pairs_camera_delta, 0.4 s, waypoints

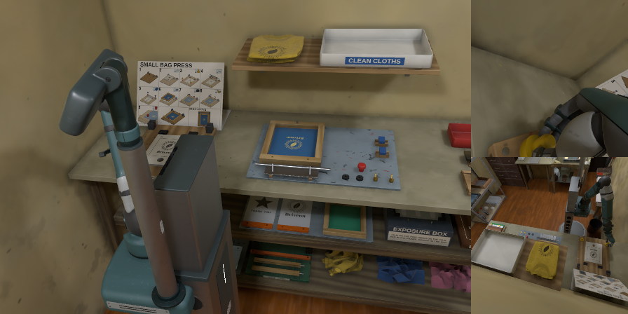R -447 8 1718, 5 72 69, -38 -63 68, 13, tips 15 32 124, 21 60 125, 4 60 125. Base. Camera 1004, -7 -82 -57

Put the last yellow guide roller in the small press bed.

position x=+0 y=+0 z=+0 rotation rx=+0.0 ry=+0.1 rz=+0.0 grip=+7 thumb thumb_x=+0 thumb_y=-5 thumb_z=+0 index index_x=+0 index_y=+4 index_z=+0 middle middle_x=+0 middle_y=+4 middle_z=+0 | base forward=+0 left=+0 turn_left=+0.0
